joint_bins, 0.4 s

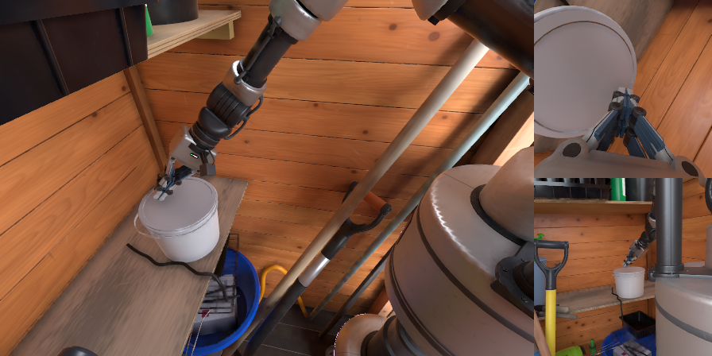R joints -34 55 86 88 27 -28, 535 475 174, 20 68 -71, 21 68 71, 0. Torso joints 257. Camera 56 496 551, 64 -42 -65, -56 -83 0

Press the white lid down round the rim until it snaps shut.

119 138 122 144 123 118 0 128
